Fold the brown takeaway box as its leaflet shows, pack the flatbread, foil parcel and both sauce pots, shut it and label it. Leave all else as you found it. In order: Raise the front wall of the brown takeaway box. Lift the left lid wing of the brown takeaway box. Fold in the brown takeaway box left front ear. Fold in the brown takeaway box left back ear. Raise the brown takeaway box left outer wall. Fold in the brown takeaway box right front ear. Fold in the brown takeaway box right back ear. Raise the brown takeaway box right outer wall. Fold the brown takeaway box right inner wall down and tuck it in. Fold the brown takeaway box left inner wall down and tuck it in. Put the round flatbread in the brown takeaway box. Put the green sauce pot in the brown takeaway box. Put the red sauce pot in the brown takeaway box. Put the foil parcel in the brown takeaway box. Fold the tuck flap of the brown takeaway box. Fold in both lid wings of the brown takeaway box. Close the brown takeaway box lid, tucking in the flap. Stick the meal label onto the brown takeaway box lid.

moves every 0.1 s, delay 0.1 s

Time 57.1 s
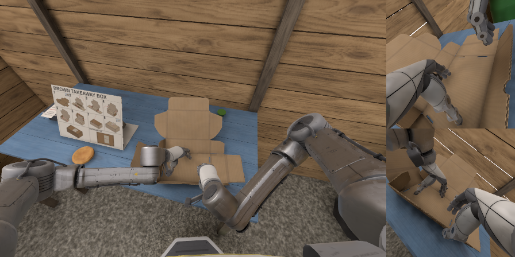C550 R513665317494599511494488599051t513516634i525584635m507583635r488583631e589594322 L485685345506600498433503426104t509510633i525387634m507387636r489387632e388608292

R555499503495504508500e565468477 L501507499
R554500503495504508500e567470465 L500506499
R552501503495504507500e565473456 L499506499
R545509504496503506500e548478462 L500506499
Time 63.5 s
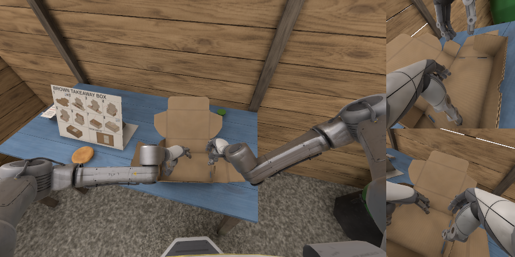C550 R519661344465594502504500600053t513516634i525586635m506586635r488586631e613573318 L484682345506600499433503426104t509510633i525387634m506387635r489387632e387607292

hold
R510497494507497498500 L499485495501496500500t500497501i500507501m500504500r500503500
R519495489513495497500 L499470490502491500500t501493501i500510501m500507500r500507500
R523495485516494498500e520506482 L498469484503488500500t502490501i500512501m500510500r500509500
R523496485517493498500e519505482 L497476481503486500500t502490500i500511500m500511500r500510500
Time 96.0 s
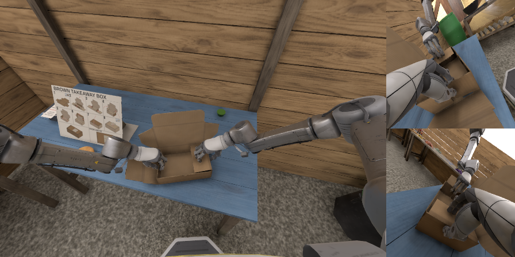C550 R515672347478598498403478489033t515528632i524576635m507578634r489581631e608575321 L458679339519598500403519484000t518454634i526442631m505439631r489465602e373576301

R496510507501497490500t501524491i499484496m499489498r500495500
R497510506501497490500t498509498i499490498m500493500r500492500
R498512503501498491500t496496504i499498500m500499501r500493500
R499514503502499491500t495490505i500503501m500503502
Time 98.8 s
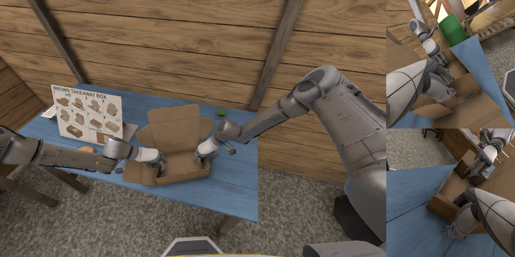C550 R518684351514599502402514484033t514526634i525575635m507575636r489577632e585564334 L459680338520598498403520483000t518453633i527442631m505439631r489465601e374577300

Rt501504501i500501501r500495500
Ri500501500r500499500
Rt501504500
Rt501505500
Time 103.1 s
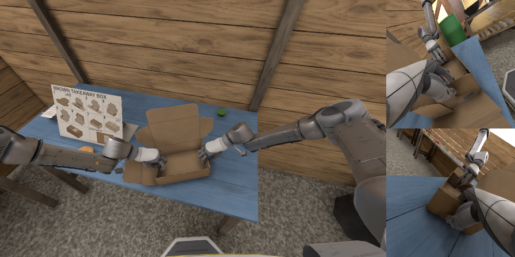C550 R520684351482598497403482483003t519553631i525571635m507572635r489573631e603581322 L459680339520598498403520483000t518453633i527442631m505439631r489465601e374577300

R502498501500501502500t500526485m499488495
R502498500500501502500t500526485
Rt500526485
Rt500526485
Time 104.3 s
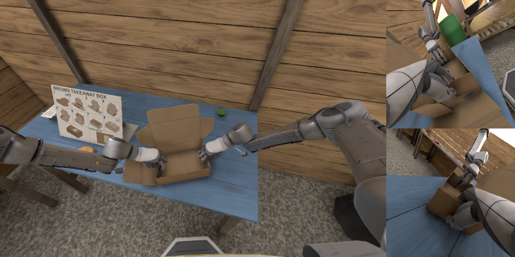C550 R520684351484599497403484483003t519552631i525571635m507572635r489572631e603581322 L459680339520598498403520483000t518453633i527442631m505439631r489465601e374577300

R498504500502501490500t498525486
R498503500502501489500t499525486 Lr501500501
R498505499502501489500t499526485
R498507499502500491500t499526485 L499505497r501500501
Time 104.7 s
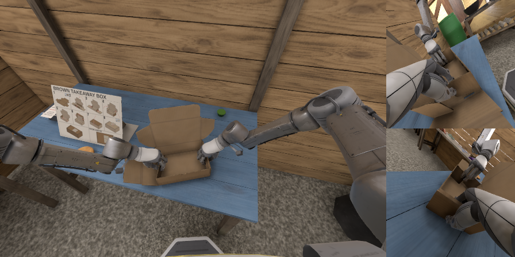C550 R519685351499600500401499483003t519551631i525570634m507571634r489571631e597575327 L459680339520598498403519483000t518453633i527441631m505439631r489465602e374577300

R499508500501500493500t499527485m500491497r500494498
R500508500501501495500t504533480i497482493r500496500 Lr500501500
R501509500501501496500t504533479 Lr499501499
Rt504533480m499492497
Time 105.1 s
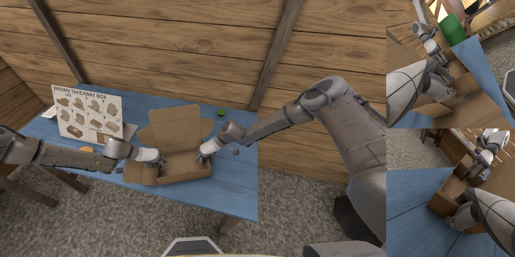C550 R519685351507600502402507483003t519550632i524569634m507570634r489570630e591569332 L459680339520598498403520483000t518453633i527441631m505439631r490465603e374577301

Rt504533480r500495499
Rt504533480
Rt504533480
Rt504531481i499483494 Lt505476489i496512495m500515491
R501506500500501500500t502524487i499487496m500495498r500496499 L499504497t502491497i499505498m500506497
R501503501500501502500t501517492i500492498m500497499r500498500 L499503497t500501500i500501500m501498501r500499500
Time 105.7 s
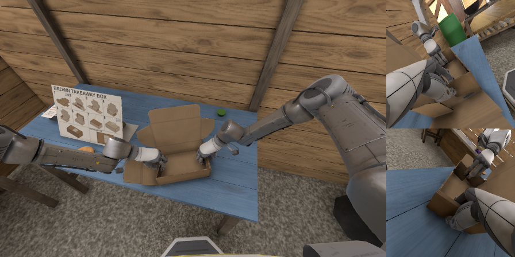C550 R519685351508600502402508483003t519550631i524569634m506570633r489570631e590569332 L459680339520598498403520483000t518453633i527441631m503441630r489465602e374577301

R500501500499501503500t500512495i500495499m500498500 L499501498i500502499r500499501
R500498500499501503500t500509497i500496499m500499500r500498500 L499499498500500500500t499504501i499502499m501492504r500499501
R500496499500500503500t500507498i499497500m500499500 L499495497i499502499r500499501
R500496498500500503500t500505498i499498500 L500491497t499506501i499499500m500490504r500491510
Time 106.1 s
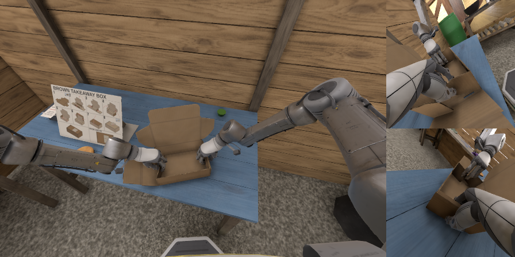C550 R519685351503600500401503483005t519549632i525570634m507571634r489571632e593570329 L459680338520598498403520483000t518453633i529436633m505442629r489464603e374577299

R500496498t500504498 L500482498t498513500i499492501m501482505r500483516
Rt500504498i500497499 L502473498501500500500t498514500i497490501m501479505r498477521
Rt500504499 L507469497502499501500i496491501m502481504r499480515
Rt500504499m500499500 L515469496503498501500i496495501m503486503r501483510
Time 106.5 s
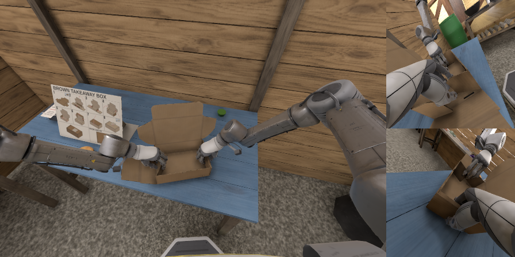C550 R519683350500600500401500483006t518548632i524570635m507572634r489571632e595571328 L459673338520598499403520483022t516464634i529425635m505428634r488448619e372571299

Ri500499500 L528476493504498500500i494499501m503490502r501490505
R501499499t501506498 L540485490505498500500i495502500m503494501r501493504
Rr500499500 L548492488505498500500i499504500m500506500
L552495489505498500500i502505500m498510499r500498501
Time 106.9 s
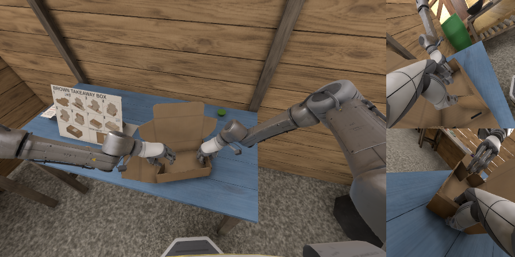C550 R519684350501600500401501483007t518547633i525570635m507571635r489570632e595571328 L468664336519598504404519481037t515470634i523419636m508414636r489432630e372569300

Rt501504499r500498499 L553497490505498500500i503505500m498511499
L553497493505498501500i502504500m499507499
L552499497504498500500i501503500m500505500
Ri500498499r500499500 L552500502504498500500i500503500m500503500
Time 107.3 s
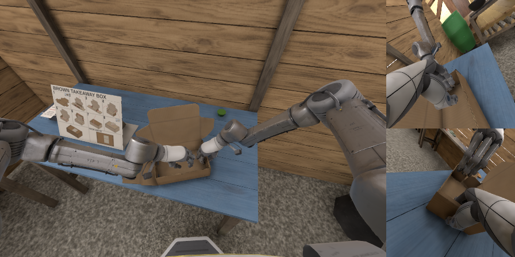C550 R519683350501600500401501483007t518548633i525571635m507571635r489571631e595571328 L493662332517598512404520479028t515469634i525425636m507425636r489429631e383580306

Rt501505498i500497499 L550500506504498500500i500503500m500503500e542519519
L546500507504498500500e541514517
Rr500498499 L535500506503499500500
L523500503502499500500
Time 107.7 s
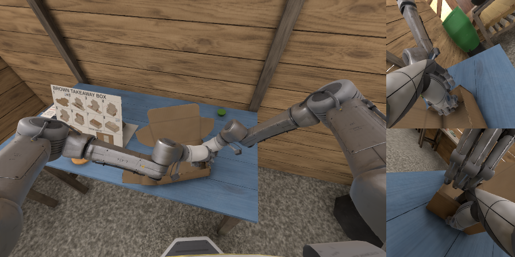C550 R519684350501600500401501483006t518549633i525570635m507571635r489571632e595571328 L514662335517597518405520477024t515469634i525429636m507429635r489429631e400589314

L511500501
Rr500499500
Lr500499500
R499499499
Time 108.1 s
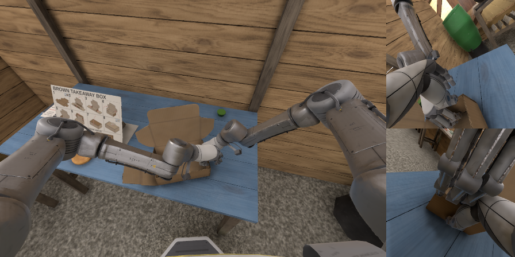C550 R519684350500600500401500483006t518548633i525570635m507571635r489571631e595571328 L521662336516597519405520476024t515469634i525429636m507429635r489430631e405591316

L500500500501500500500
Rr500498499
L499500499t500499501i500504500m500503500r500502500
L498502498t500497501i500506500m500505500r500504501
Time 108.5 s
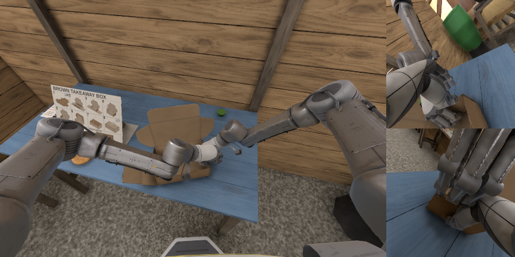C550 R519684350500600500401500483006t518548633i525570635m507571635r489571632e595571328 L521663336516597520405521477024t515469634i525429636m507429635r489430631e406591315

Rt502505498r500499500 L497505498t501496501i500506500m500505500
Rt502505498 L497506499t501494500i500506500m500505500r500505500
Rt502505498 L497505499t501494500i500506500m500505500r500506500
Rt502505498 L497505499t501494500i500506500m500505500r500506500
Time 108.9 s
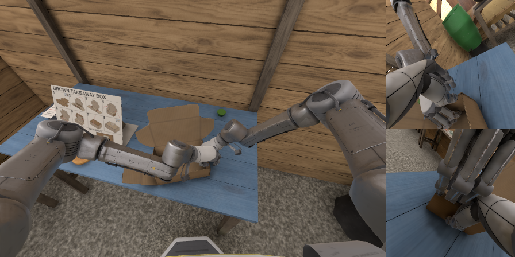C550 R519684350500600500401500483006t518549633i525570635m507571635r489571631e595571328 L520664336516597520405521477014t516465635i525436636m507435636r489434632e405593314

Rt502505498 L498506499t501495500i500506500m500506500r499505500
Rt502505498 L499506498t501494500i500506500m500506500r500506500
Rt502505498 L499507498t501494500m500505500r500505500
Rt502505498 L500508499t500496498i499503498m500501499r500506500
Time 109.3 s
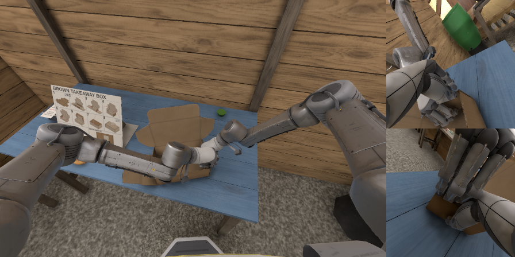C550 R519684350500600500401500483006t518548633i525570635m507571635r489571632e595571328 L519667336516597520405521476000t517458635i525443636m507442636r489441632e405595313

Rt502506498 L500508499t500495498i499504498m500500499r500505499
Rt502506498 L499509499t501492497i499507498m500503499r500504499
Rt502506498i499498500m500500501 L499511499t501492498
Rt503506498m500499500 L499513499t501492498i498508498r500501500
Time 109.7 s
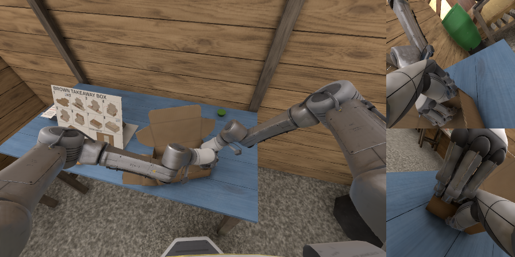C550 R519684351501600501401501483007t518548633i525570634m507571635r489571632e595571329 L519669336517596520405521477000t518456634i526444636m507443635r489448631e405596312

Rt503506498 L499515499t501492498
Rt503507498 L499516500
Rt503507498 L499518500499500501500
Rt503507498
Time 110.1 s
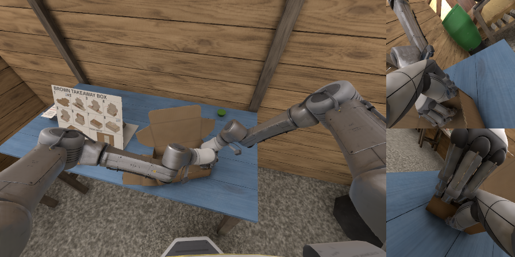C550 R519684351501600501401501483007t518547633i524570635m507571635r489571632e595572329 L520669337517596521405522477000t517456634i525445636m507444636r489448631e405597313

Rt503507497 L498519498
Rt503507497i500498499
Rt503507497
Rt503507498
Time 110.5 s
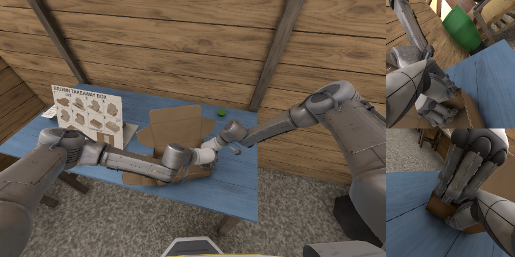C550 R519684351501600501401501483007t518547633i524570635m507571635r489571632e595572329 L520669337518596521405522477000t517457634i525445636m507444635r489448631e405597313

Rt503507498
Rt503508498
Rt503508497
Rt503513494i500495499m500498499r500498499
Rt504521490i499490498m500495499r500497499
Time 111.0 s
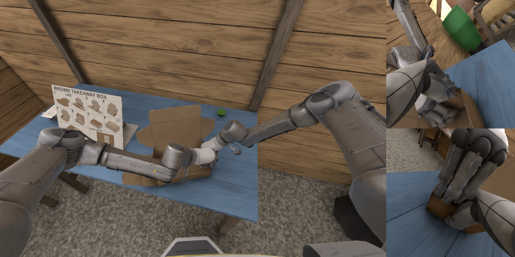C550 R519684351501600501401501483006t518548634i524570634m507571635r489571632e595572329 L520669337518596521405522477000t517457634i525445636m507444635r489448631e405597313

Rt505524488i499488496m500494498r500496499
hold
Ri499489496
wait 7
Rt505521490i499491497m499497499
Rt504517492i499493498m499498500r500498499
Rt504515494i499495499m500499500
Rt503512495i500496499m500499500r500498500
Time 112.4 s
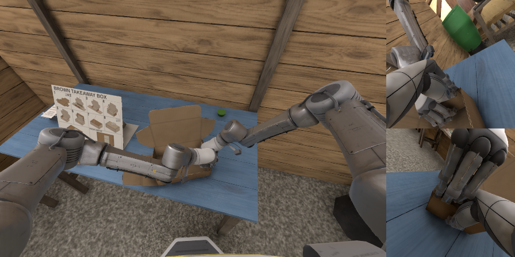C550 R519684351501600501401501483005t518548633i524569635m506571635r489571631e595572329 L520669337518596521405522477000t517457635i525445636m507444635r489448631e405597313

Rt503510496i500496499m500499500r500499500
Rt502509497i500497499
Rt502508497m500499500r500498499
Rt502507497m500500499
Ri500498500
Rt502507498r500499500
Rt502507498m500498500
Rt502506498
Rt502506498
hold
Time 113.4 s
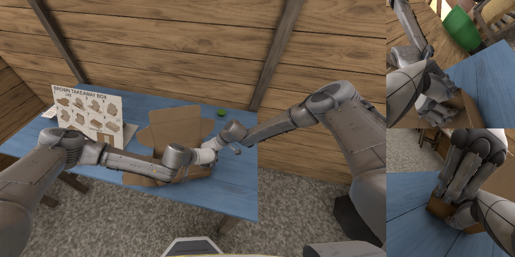C550 R519684351501600500401501483006t518547634i525569635m506571635r489571632e595571329 L520669337518596521405522477000t517457635i525445636m507444635r489448631e405597313

Rm500499499
hold
Rt502510496i499497498 L498518499
Rt504520491i499491497m500496499r500497499 L498512499
Rt505531483i498484494m500492497r500495499 L499504499t501491498
Rt505532482i498483494m500491497 L500498499
Rt505531482 L500493498t501491497
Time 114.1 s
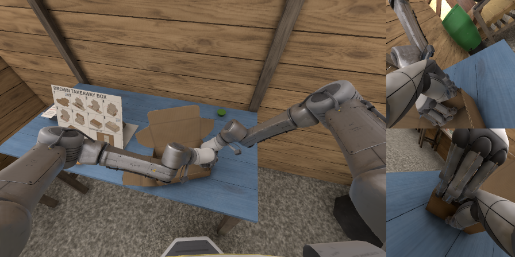C550 R519684351501600500401501483004t518549633i524569634m507570635r489571632e595571329 L519668337517597520405521477000t517456635i525446636m507444636r489448631e405596313

Rt505531482r500494498 L500491498t501491497i499505498
Rt505531482 L500492498t501496499i500500499m500501500r500496500
Rt505530483i499483494 L499496498t501495498
Rt505530482r500496499 Lt501495499
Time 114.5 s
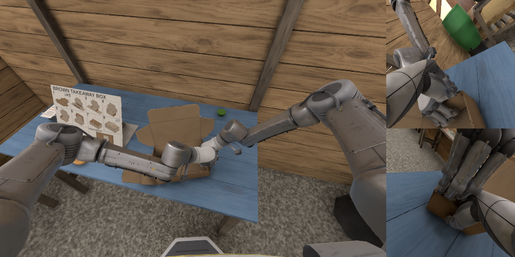C550 R519683350500600500401500483003t519550633i523569634m507570635r489570631e595571328 L519666336516597520405521477000t517456635i525447635m507446635r489448631e404594313

Rt505530482
Rt505531483 Lt501493498i499501499
Rt505530483 Lt501496499i500499500m500500499
Rt505530483
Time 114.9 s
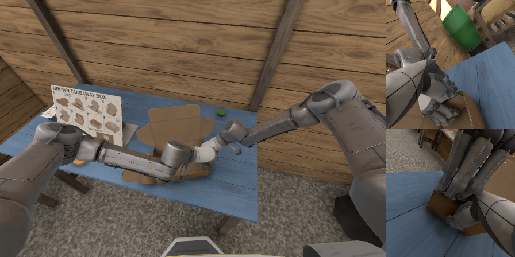C550 R519684350500600500401500483003t519550633i524569634m507570635r489570631e595571328 L519665336516597520405521477000t517457635i525447635m507446635r489445631e404594313

Rt505531483r500495499
Rt505531483
Rt505531483m499493498 Li500499500
Rt505531482 Lt501496499
Rt505531482 Li500498500
Rt505531482
Rt505531482 L499499499
Rt505531482
Rt505531482
Rt505531482 L499500498t501497498i501498500
Rt505531482 Li501498500
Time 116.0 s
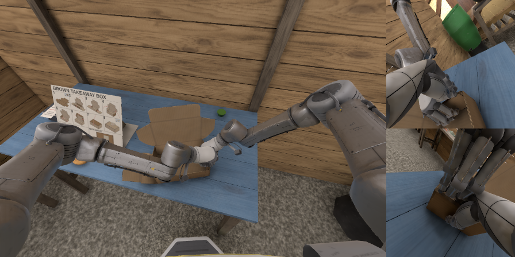C550 R519684350500600500401500483003t519550633i524569634m506570635r488570632e595571328 L519665336516597520405521477000t517457635i524447635m507446635r489445631e404594313

Rt505531482 Lt501496498
Rt505531482 Lt501494498i500499499m500501500
Rt504525487i499487496m500495499
Rt503520490i499489497m500497499r500496499
Rt502516492i500491497m500498499r500497499
Rt502514494i500493498m500498500
Rt502512495i500494498m500499500r500498499 Lt501495499
Rt502511496 Li501498500
Rt501509496i499495499m500499500 Li501498500
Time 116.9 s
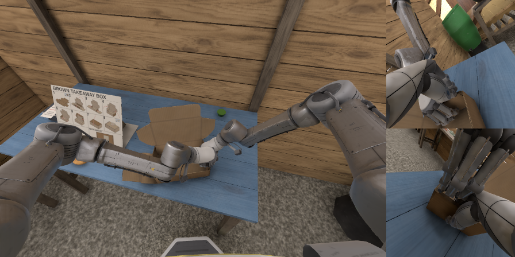C550 R519684350500600500401500483005t518549633i524570635m506571636r488570632e595571328 L519666336516597520405521477000t517457634i525447635m507446635r489445631e404594313

Rr500499500 Lt501496498i501498500
Rt501508497 Lt501497499i501497500
Ri500496499 Li501497500
Rt501507498 Lt501496499i500498500
Rt501507497m500500499 Li500498500
Rt501507497
Rt501507497 Li501498500
Rm500499500 L499500499t501496498i501498500
L499501499i501498500
L499501499i500498500
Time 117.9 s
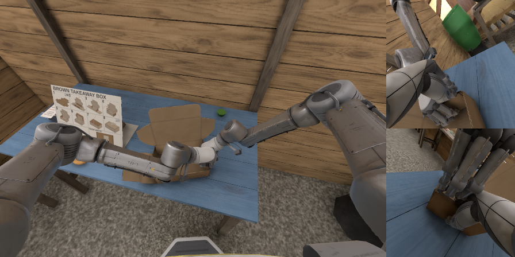C550 R519684350500600500401500483006t518549633i524570635m506571635r488571632e595571328 L519666336516597520405521477000t517457634i525447635m507446635r489445631e404594313

L500502499i500498500
L500503499i500498500
L499505499i501498500
L499507499i501498500
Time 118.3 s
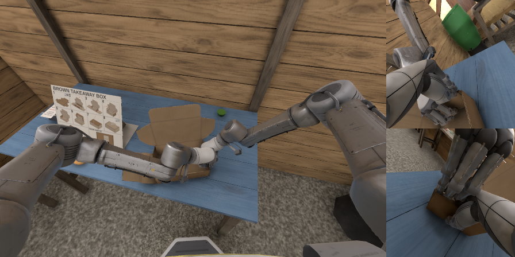C550 R519684350500600500401500483006t518549633i524570635m506571635r488571632e595571328 L519667336516597520405521477000t517457634i525447635m507446635r489445631e404595313

L500508499t501493498i500499499
L499508499t502492498i499503499m500502500r500504500
L499511499t502491498i499503498
L499513499
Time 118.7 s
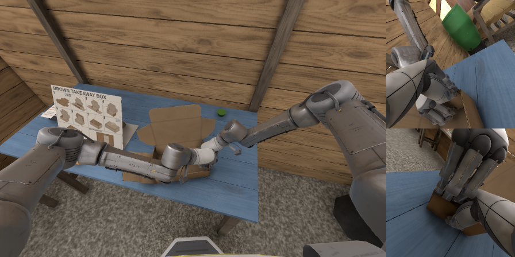C550 R519684351501600500401501483006t518548633i524570635m506571635r488571632e595571329 L519669336517596520405521477000t517457634i525448635m507447634r489445631e404597312

L498515499t502490498i499503499e503507498
L498517499e503507498
L498518498i499503499
L499519498t502489497
